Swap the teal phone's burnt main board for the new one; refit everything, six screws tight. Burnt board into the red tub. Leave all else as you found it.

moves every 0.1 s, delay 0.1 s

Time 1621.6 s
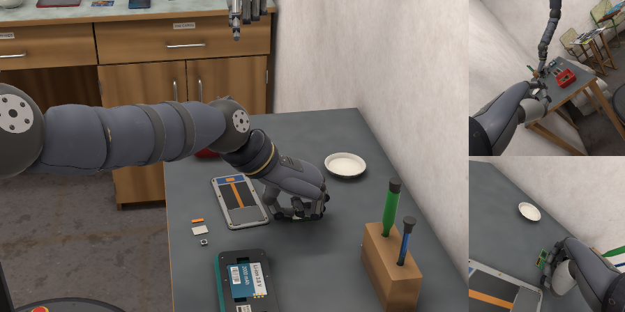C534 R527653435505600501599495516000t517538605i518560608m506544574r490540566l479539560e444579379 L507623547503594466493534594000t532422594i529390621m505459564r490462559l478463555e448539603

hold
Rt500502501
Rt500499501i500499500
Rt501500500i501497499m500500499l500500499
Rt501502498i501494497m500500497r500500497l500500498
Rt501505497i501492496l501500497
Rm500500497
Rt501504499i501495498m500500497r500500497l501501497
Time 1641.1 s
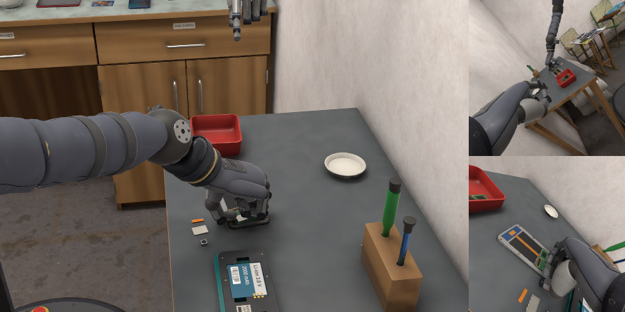C534 R505652433506600502592494538003t518533606i518559608m506544571r490540563l479539557e432574366 L508623547503594466493534594000t532422594i529390621m505459564r490462559l478463555e448539603

Rt501508497m500500497l500500498
Rt501508496m500500497r500500497l500500498
hold
R500501500m500500497r500501497l500501498
hold
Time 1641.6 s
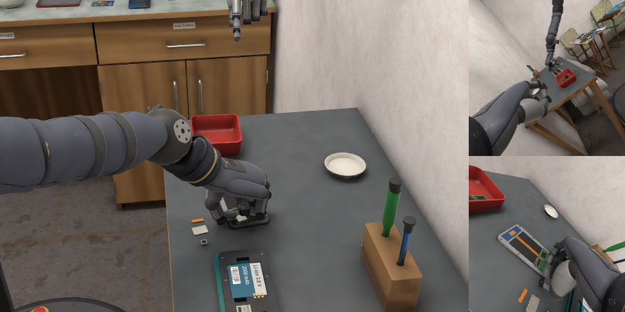C534 R505652433506600502592494538003t518533606i518559608m506544567r490540559l479540554e432574366 L508623547503594466493534594000t532422594i529390621m505459564r490462559l478463555e448539603

Rm500500497r500501498l500501498
hold
hold
Ri502492495m500501499r499501499l500501499
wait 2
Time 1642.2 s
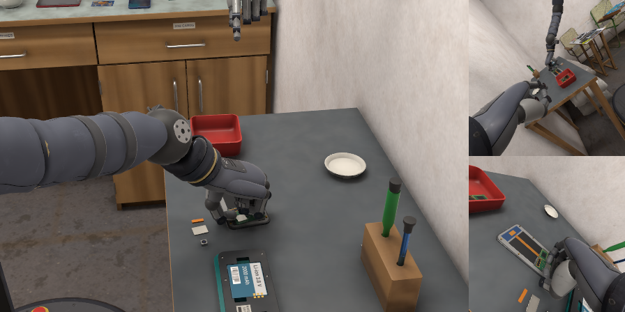C534 R505652433506600502592494538003t518533606i518559608m506544564r490541557l478541551e432574366 L508623547503594466493534594000t532422594i529390621m505459564r490462559l478463555e448539603

R500500500m500501499r500502499
R500499500
R500498501500504500500
R500498501500508500500
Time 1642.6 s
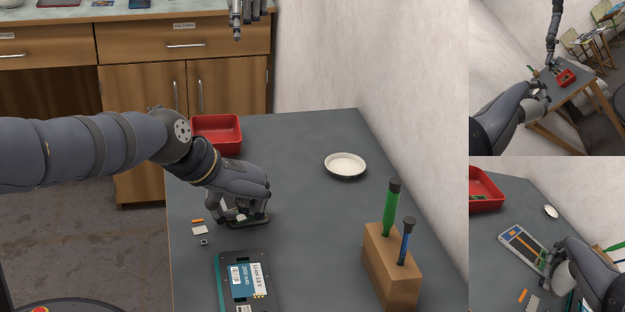C534 R505652433506600502593494537004t518533606i519559608m506545563r490543556l478542551e432574366 L508623547503594466493534594000t532422594i529390621m505459564r490462559l478463555e448539603

R498499501500511500500
R498499501500513500500
R499500500500509500500
hold
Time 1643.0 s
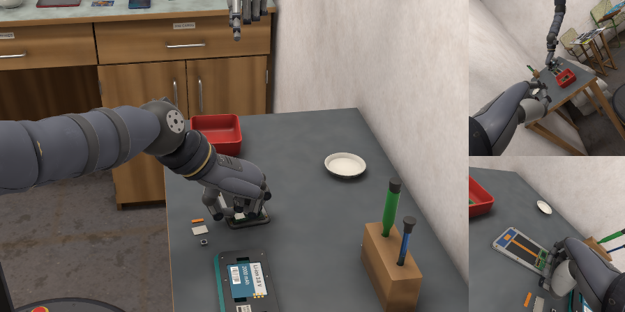C534 R505651434506600501598494521004t518533606i519559608m506545562r490543556l478542551e429579369 L507623547503594466493534594000t532422594i529390621m505459564r490462559l478463555e448539603

hold
hold
R500500500500501501500
R500500501
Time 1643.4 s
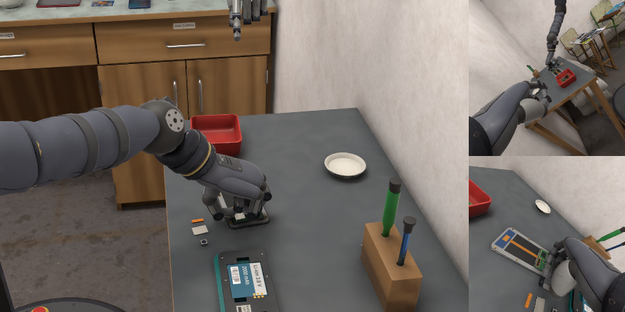C534 R505652433506600501598494520004t518533606i519559608m506545562r490543556l478542551e429579369 L508623547503594466493534594000t532422594i529390621m505459564r490462559l478463555e448539603

R501501501499501501500
hold
hold
hold
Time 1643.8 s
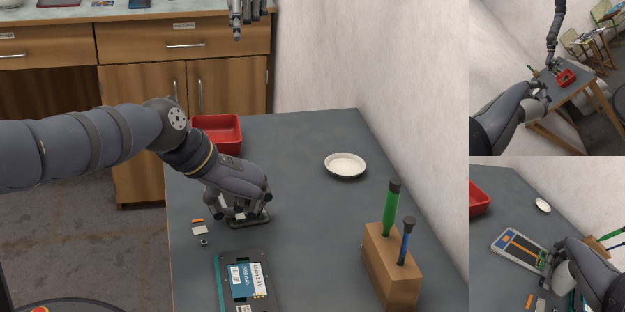C534 R505652434504600500598496519004t518533606i519559608m506545562r490543556l478542551e429579370 L508623547503594466493534594000t532422594i529390621m505459564r490462559l478463555e448539603

R499500500
hold
R499501500
hold
R500501500
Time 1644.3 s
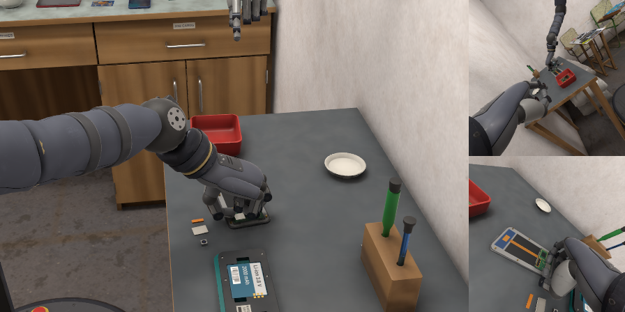C534 R505652434504600500598496519004t518533606i519559608m506545562r490543556l478542551e429579370 L508623547503594466493534594000t532422594i529390621m505459564r490462559l478463555e448539603

hold
hold
R500502500
hold
R499503499
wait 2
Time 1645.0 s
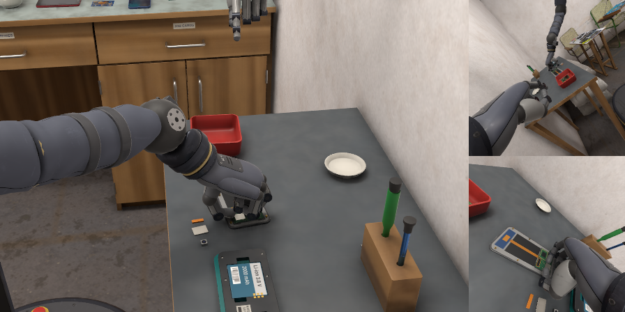C534 R505652434505600501598495519004t518533606i519559608m506545562r490543556l478542551e429579370 L507623547503594466493534594000t532422594i529390621m505459564r490462559l478463555e448539603

R500504499
hold
R499505499
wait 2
R499506499
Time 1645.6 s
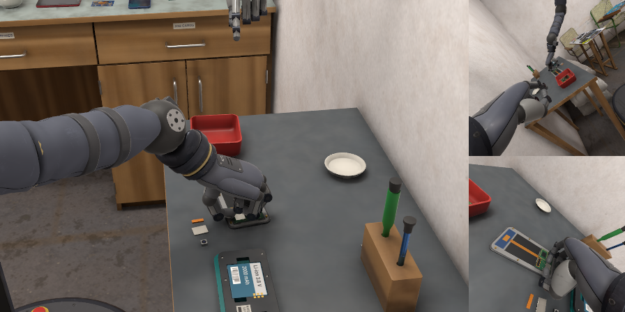C534 R505652434505600501598495519004t518533606i519559607m506545562r490543556l478542551e429579370 L507623547503594466493534594000t532422594i529390621m505459564r490462559l478463555e448539603

hold
R499507499
hold
R499507499
hold
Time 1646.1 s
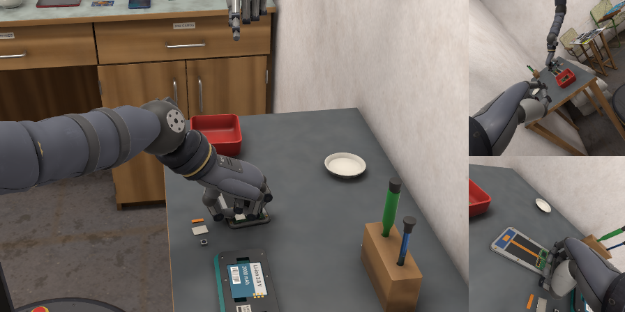C534 R505652434505600501598495519004t518533606i519559607m506545562r490543556l478542551e429580370 L507623547503594466493534594000t532422594i529390621m505459564r490462559l478463555e448539603

hold
R499508499
hold
R499509499i501492498
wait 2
R499507499t500507497i500491497
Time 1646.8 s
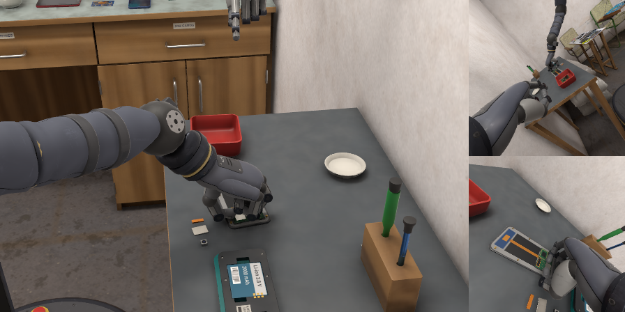C534 R505653434505600501598495519004t518533606i519559607m506545562r490543556l478542551e429580370 L507623547503594466493534594000t532422594i529390621m505459564r490462559l478463555e448539603

R499505499
R499503499
R499501499e503497498
hold
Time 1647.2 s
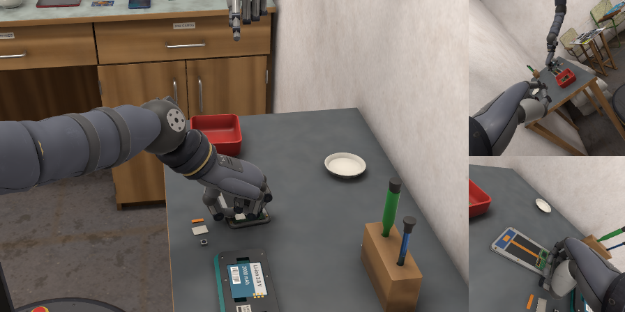C534 R505652434505600501598495519004t518533606i518559608m506545562r490543556l478542551e429579370 L508623547503594466493534594000t532422594i529390621m505459564r490462559l478463555e448539603

hold
hold
R499501499
R500500499500499500500
R500500499500497500500
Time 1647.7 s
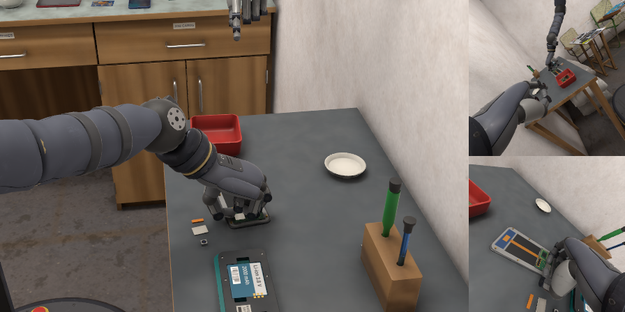C534 R505652434504600501598496519004t518533606i518559608m506545562r490543556l478542551e430579370 L507623547503594466493534594000t532422594i529390621m505459564r490462559l478463555e448539603

R500500499500496500500
hold
R500501500500499500500
R500501500
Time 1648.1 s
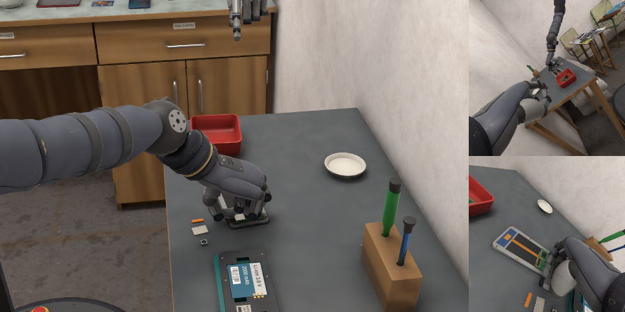C534 R505652433504600501597496523004t518533606i518559608m506545562r490543556l478542551e430578369 L508623547503594466493534594000t532422594i529390621m505459564r490462559l478463555e448539603

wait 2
Rt500504498i501496498
R500500500t500501500i500499500
Rt500498500i500502500
Rt500497501i500503500
Rt500496500i499504500
Rt500499500
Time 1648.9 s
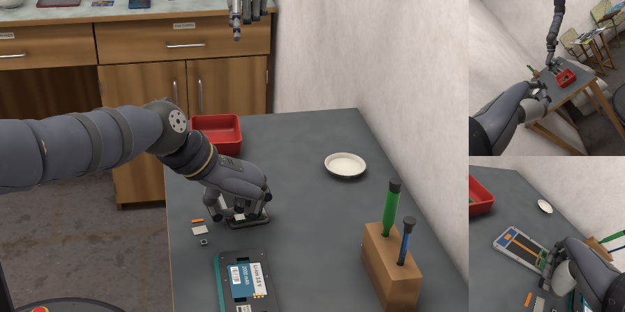C534 R505652433504600501597496523007t518531607i518561608m506545562r490543556l478542551e430578368 L508623547503594466493534594000t532422594i529390621m505459564r490462559l478463555e448539603

hold
hold
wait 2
R500497500
R500494500
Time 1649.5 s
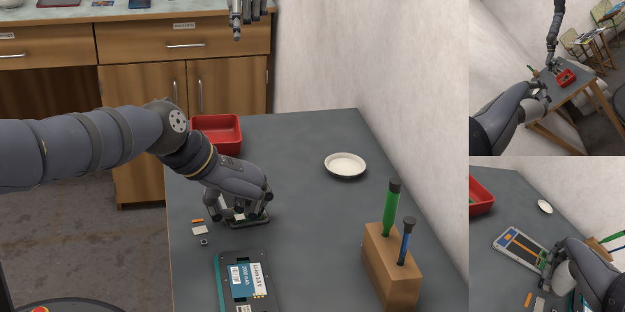C534 R505652434504600501597496523008t518531607i518563608m506545562r490543556l478542551e430578368 L508623547503594466493534594000t532422594i529390621m505459564r490462559l478463555e448539603

R502491501500500501500i500501500m500499504r500499502l500499501
R503488503m500499506r500498506l500499503
R504486504499500502500r500499504l500499503
R504485505m500500506r500497504l501498506
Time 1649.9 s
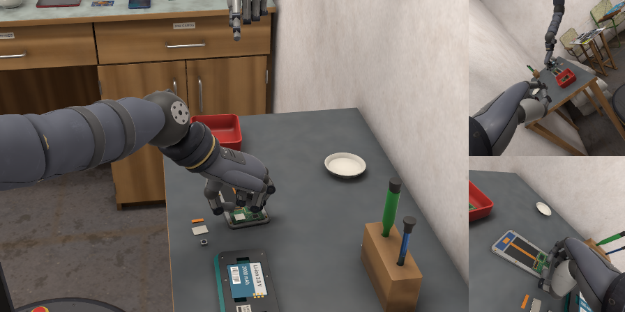C534 R506648434503600501597497523008t518531607i518563608m506544567r490542559l478541553e432576368 L508623547503594466493534594000t532422594i529390621m505459564r490462559l478463555e448539603

R505485506500499502500m500500505r500498504l500499503
R505486505500499502500m500499505l500500503
R503491503m500500502l500500502
Rm500500502r500500502l501499503
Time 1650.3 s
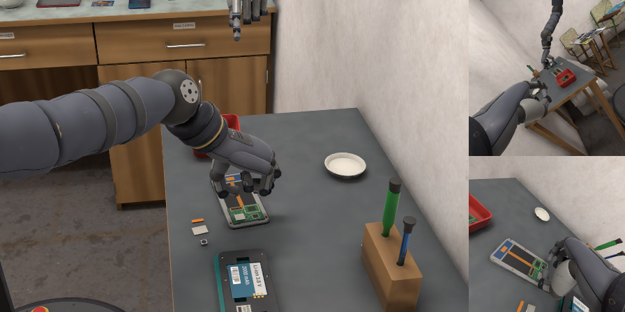C534 R508642436501600500597499524008t518531607i518564608m506544572r490539563l478540557e435575368 L508623547503594466493534594000t532422594i529390621m505459564r490462559l478463555e448539603

Rl501499502
hold
Rr500501501
Rt512504502i499506505m500499504r500500502
Rt534522499i497536509m498509530r499501518l500499504
